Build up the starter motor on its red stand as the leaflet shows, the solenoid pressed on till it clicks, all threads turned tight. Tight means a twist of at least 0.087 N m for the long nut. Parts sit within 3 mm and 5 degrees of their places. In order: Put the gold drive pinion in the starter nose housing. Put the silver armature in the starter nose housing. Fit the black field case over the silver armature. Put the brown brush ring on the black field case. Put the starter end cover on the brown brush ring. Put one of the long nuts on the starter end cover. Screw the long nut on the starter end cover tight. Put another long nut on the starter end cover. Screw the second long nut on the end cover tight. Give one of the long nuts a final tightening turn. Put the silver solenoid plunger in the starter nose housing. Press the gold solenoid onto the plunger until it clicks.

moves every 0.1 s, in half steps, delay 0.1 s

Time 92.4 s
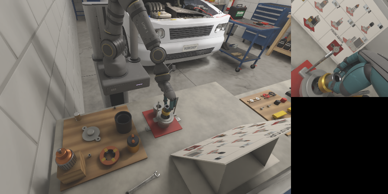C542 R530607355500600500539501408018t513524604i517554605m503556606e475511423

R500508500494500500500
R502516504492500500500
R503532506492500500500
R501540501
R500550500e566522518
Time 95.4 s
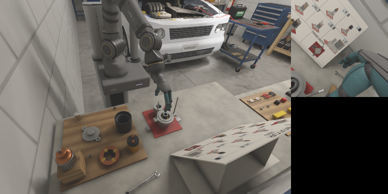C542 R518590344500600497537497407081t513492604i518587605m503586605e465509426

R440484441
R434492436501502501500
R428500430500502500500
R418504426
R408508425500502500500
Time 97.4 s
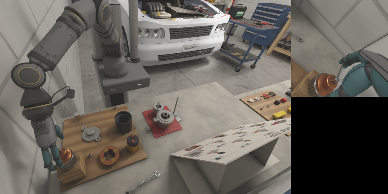C542 R441599298500600500532500405081t513492604i518587605m503586605e458525390

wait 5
R501500501
hold
hold
R501500499
hold
Rt500502501i499498501m501498501
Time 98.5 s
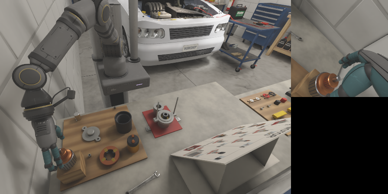C542 R441599298500600500532500405081t513492604i518587605m503586605e458525390

R500506500t500508501i499493501m501492501
R499512501i500490500m500489500
R499522501t500505500i500490500m500495500
R499530501t500503500i500498500m500495500
R500534500t500503500i500498500
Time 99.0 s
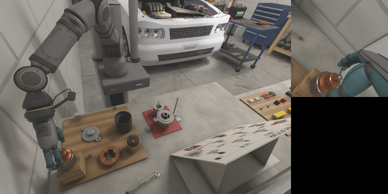C542 R441601298500600500532500405065t513500605i518576605m503578605e457525389

R500536500t500504500
R499534499t500499500i500501500m500499500
R499530499t500510500i500495500m500496499
R500522500t500502500i500499500m500500499
R500516500t500509500i500494500m500497500
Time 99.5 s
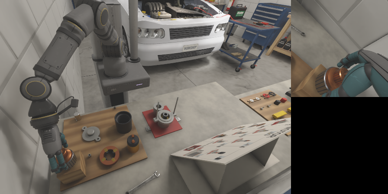C542 R441609298500600500532500405056t513505605i518574606m504573605e456527387

Rt500497500i500502500m500502501
R500504500
Rt500496499m500502500
R500500500
hold
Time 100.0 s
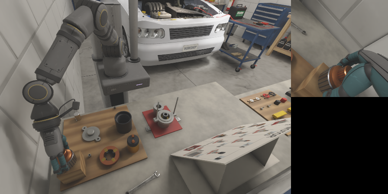C542 R441611298500600500532500405058t512504605i518575606m504575606e456528387

Rt500502500m500499500
Rt500507501i500497500m500495500
hold
Rt500505500i500497500m500495500
Rt500498500i500497500m500495500
Ri500496500m500495500
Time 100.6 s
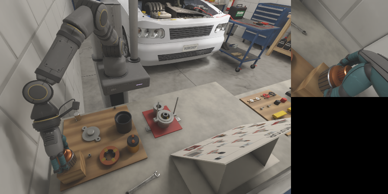C542 R441611299500600500532500405049t513509605i518572606m504570605e456528387

Rm499500500
Ri500496500m500501500
Rt500499500i500496500
Rt500507499i500495499m500496499
Rt501521497i500487498m500491498
Rt503533492i499479495m500487497
Rt503533492i499478495
Rt503535490i499475494m501485497
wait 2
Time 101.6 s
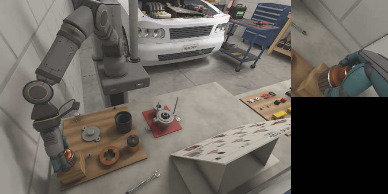C542 R441611298500600500532500405044t513510605i518566605m504567605e456528387

Rt502535490
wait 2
R500480500
R500456500
R500424500e516480521
R500394500
R503390503
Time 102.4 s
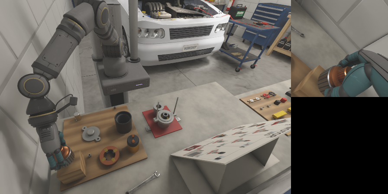C542 R441601298500600500532500405044t513510605i518566605m504567606e458525390

R506400505
R519418512
R536430523
R558438535
R577444550
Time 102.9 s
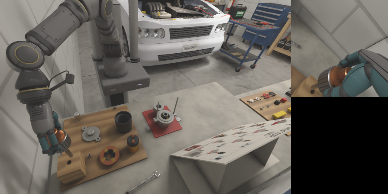C542 R447584302500600500532500405044t512510605i518566605m504567606e461519398

R591446558
R600448563
R604446565
R605446566
R604446567
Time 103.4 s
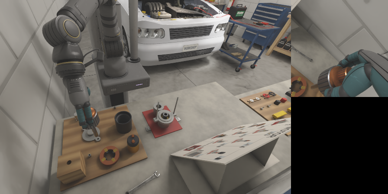C542 R468573315500600500532500405044t512510605i518566605m504567606e463511416

R604446567
R603448566
R600450563
R591454558
R584460551
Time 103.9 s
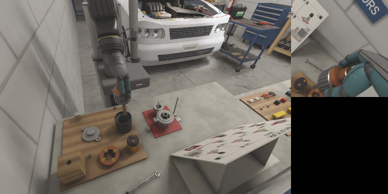C542 R491563330500600500532500405044t513510605i518566605m504567606e459509429

R579468550
R578474548
R575480549
R571486544
R564496540
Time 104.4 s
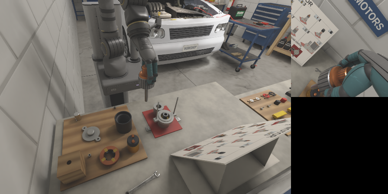C542 R509559342500600500532500405044t512510605i518566605m504567606e458509433

R561502538
R555510535
R552514532
R546522530
R540528527
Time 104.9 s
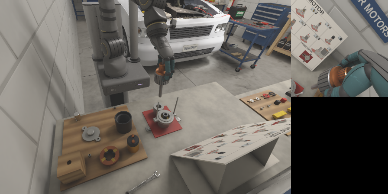C542 R521563349500600500532500405044t512510605i518566605m504567606e460509433

R536538523
R533546520
R527554518
R523558516
R516564512
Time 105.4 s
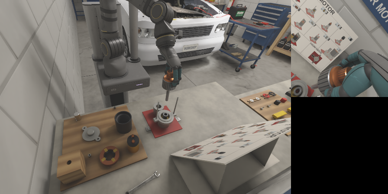C542 R528574353500600500532500405044t512510605i518566605m504567606e462509431

R513572509
R507576507
R504572504
R501550501
R499524499
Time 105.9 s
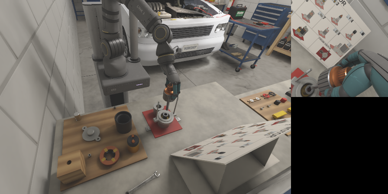C542 R530590355500600500532500405044t512510605i518566605m504567606e467509427

hold
hold
hold
hold
Rt504536490m500485496
hold
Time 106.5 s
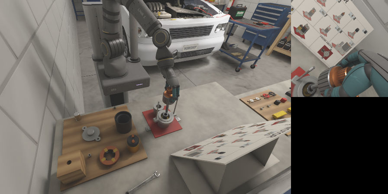C542 R530591355500600500532500405044t513510605i518566605m504567606e467510426

R497492500
hold
hold
hold
R499498499499502504500
R500500497499502507500
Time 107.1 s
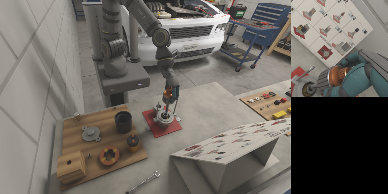C542 R530591355500600500532500405044t514510605i518566605m503566606e467510426

R501506496499500507500t501536489m501486495
R500510497
R499514499
R497514500
hold
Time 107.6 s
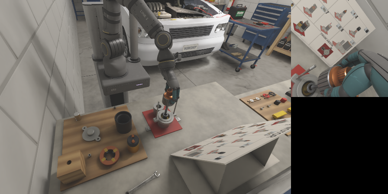C542 R530594354496600500532501405044t513510605i518566605m503566605e469510424

hold
hold
R497512500
R497532500
R497548500
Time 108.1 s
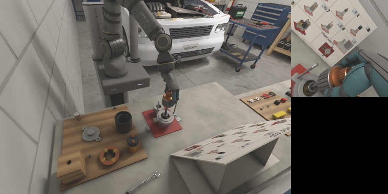C542 R530597354496600499532501405044t513510605i518566605m503567605e470510423

R499550501
R499546501
R499542501
R499534501
R499524501
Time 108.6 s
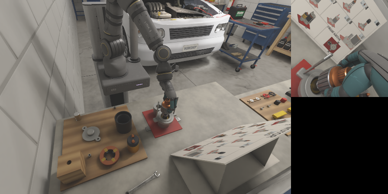C542 R530608354496600500532501405044t513510605i518566605m503567605e475512419

hold
hold
hold
hold
R499500499t500519497i500488498m500493498
Rt500499500i500499500m500499500
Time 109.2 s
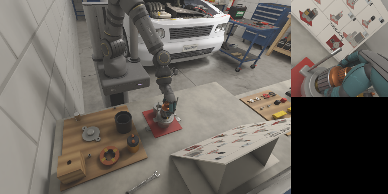C542 R530611355496600500532501405044t513510605i518566605m503567605e476513418

Ri500501500m500501500
R497494500t500499500i500502500m500502500
R496468499500498500500t500499500i500502500m500502500
R493442496500494500500t500498500i500503500m500503500
R487428493500492500500t500493499i500508500m500508500
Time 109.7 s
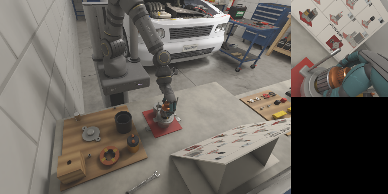C542 R530609354496600499532500405050t513506605i518569605m503569606e474512420

R480434489501490499500t500490499i500513500m500512500
R471446481501490499500t500487499i500516499m500516499
R461460474501490499500t500489499m500513499
R449476466500490500500i500506499m500507500
R438494461500488500500
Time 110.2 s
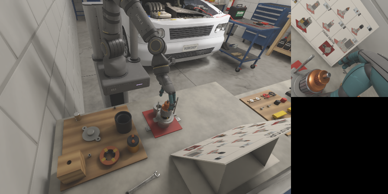C542 R524596351497600500539501408081t513492604i518586605m503587605e467510425

R427508458501486499500
R419520460501486499500
R411526469501486499500
R407530482500484500500
R395532498499484499500
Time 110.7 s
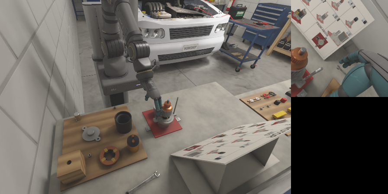C542 R507599343498600500548501412081t513490603i518587605m503588606e464510424

R390534512499482499500
R393538520500482497500
R406542521500482497500
R430550516499486499500
R452550510500488500500
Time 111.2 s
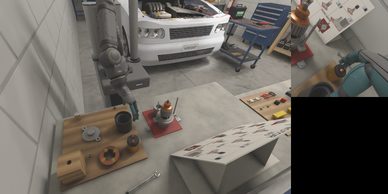C542 R485607346500600500558500419081t513490603i518587605m503588606e461509424

R475536504
R489518500
R497506500
hold
hold
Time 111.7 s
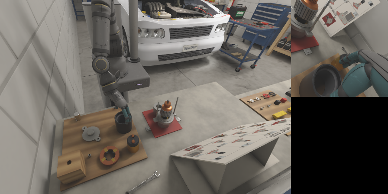C542 R480613347500600500562500421081t513490603i518587605m503588606e461510420

R501508501
R501516501
R503526503
R501530501
R501530501
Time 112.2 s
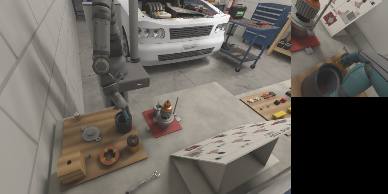C542 R481616348500600500562500421081t513490603i518587605m503588606e462511417

R500528500
R499522499
R499516499
hold
hold
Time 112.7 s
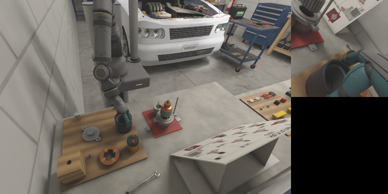C542 R481622348500600500562500421081t513490603i518587605m503588606e463512413

hold
hold
hold
R501500499
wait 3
Rt500507502i499495501m500498500
Rt500510502i499492501m500496500
Rt500509501
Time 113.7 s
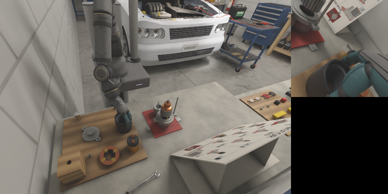C542 R481622348500600500562500421080t513493604i518585605m503587606e463512413

Rt500501500i500501500m500496500
Rt500499500i500502500m500496500
Ri500501500m500496500
Rm500496500
Rt500515502i500491502
Rt501531500i500481502m500492500
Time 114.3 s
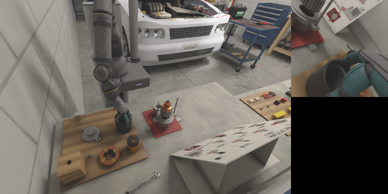C542 R481622348500600500562500421072t513497605i518582606m503582605e463512413

Rt502542496i499474501m501487499
hold
Ri499475500m501486499
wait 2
R500474497
R501446499
R506416500
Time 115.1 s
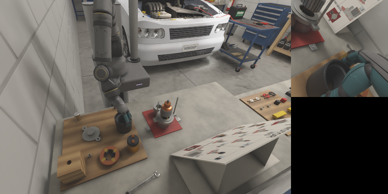C542 R481619348500600500562500421069t513499605i518581606m503581605e462511416

R510398501
R516394501
R518398501
R524406503
R530412503
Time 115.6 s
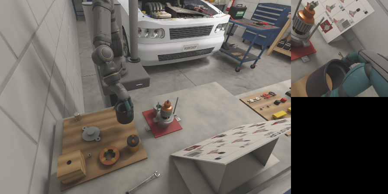C542 R484599348500600500562500421069t513499605i518581606m503581605e459509433

R540418504
R545424504
R554430507
R560436507
R568442509
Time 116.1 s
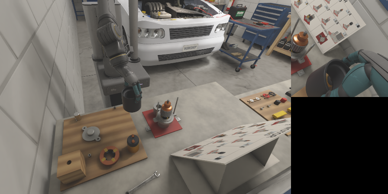C542 R494583350500600500562500421069t513499605i518581606m503581605e459509440

R578446510
R592448513
R601452512
R601462512
R592474513
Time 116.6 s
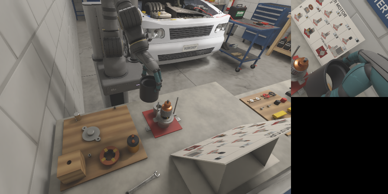C542 R513572352499600500562500421069t513499605i518581606m503581605e461509439

R577490509
R561506508
R543524504
R528538505
R514556502
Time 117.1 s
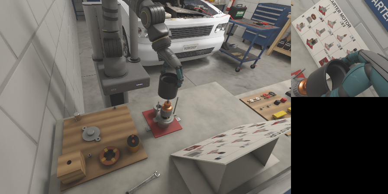C542 R528574354500600500562500421069t513499605i518581606m504581605e464509434

R506570500
R500576500
R499570499
R497546500
hold
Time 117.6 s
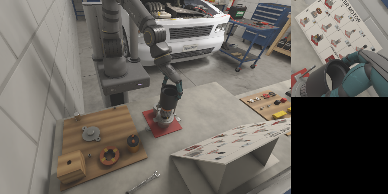C542 R530590355500600500562500421069t513499605i518581606m504581605e465509427

hold
hold
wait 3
R499492499
hold
hold
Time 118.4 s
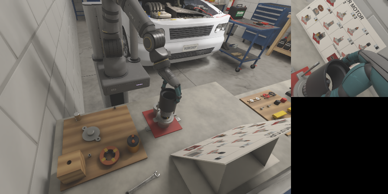C542 R529591355500600500562500421069t513499605i518581606m504581605e465509427

hold
R500504500499500501500
R501514501
R500528503
R500538503
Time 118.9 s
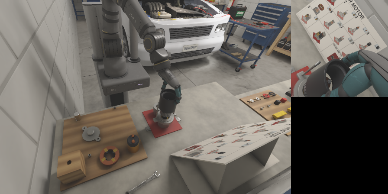C542 R530594355499600500562500421069t513499605i518581606m504581605e466509426

R499544501
R500546500
R499544499
R499542499
R499536499499500501500
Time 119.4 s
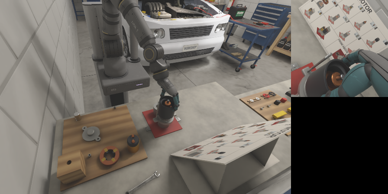C542 R530605355499600500562500421069t513499605i518581606m504581605e468511420

R500528500
hold
R497504500
hold
hold
R497502500t501529499i499482501m500489500
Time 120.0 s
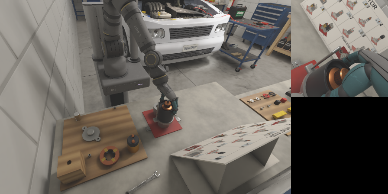C542 R530609355499600499562500421069t513499605i518581606m504581605e470511418

Rt500510501i499494501m500496500
Rt500499500i500501500m500501500
R499496499t500499500i500501500m500501500
R499472499t500499500i500501500m500502500
R497446497t500498500i500501500m500502500
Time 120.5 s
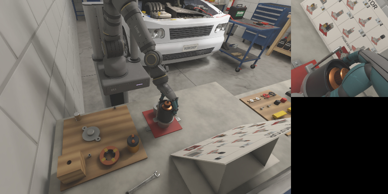C542 R530608355499600499562500421074t513497605i518584605m503583605e469511418

R491434495t500495500i500504500m500505500
R486438489t500495499
R474454481
R461470472
R443488458
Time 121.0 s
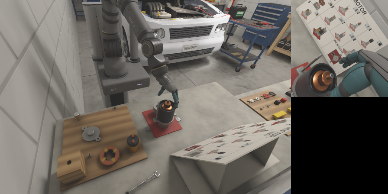C542 R526596352499600499562500421081t513492604i518587605m503588605e466510425

R428500446501498499500
R413514435
R404522429
R400526425
R399528424
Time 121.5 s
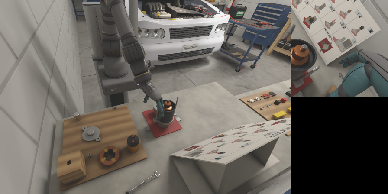C542 R505599337500600500562500422081t513491604i518587605m503588605e463510419

R399530424
R399532427500500500500
R406534431
R412538436e453530439
R423540442
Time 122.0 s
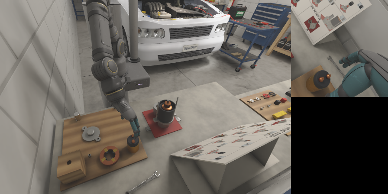C542 R486606323500600500562500422081t513491604i518587605m503588605e455515405

R432542450
R442546457
R451550465
R459556470
R467558477
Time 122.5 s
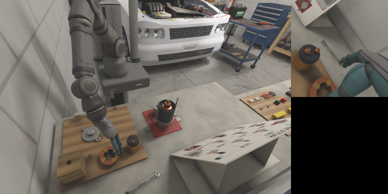C542 R473617313500600500562500422081t513491604i518587605m503588605e447523394

R478560482
R486558489
R494540495
R497520497
hold
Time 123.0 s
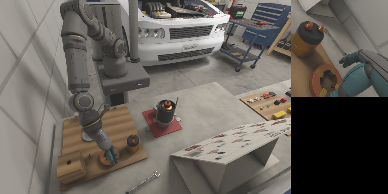C542 R470627311500600500562500422081t513491604i518587605m503588605e442529388

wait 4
R501500501
hold
hold
hold
R501508501
R501516501
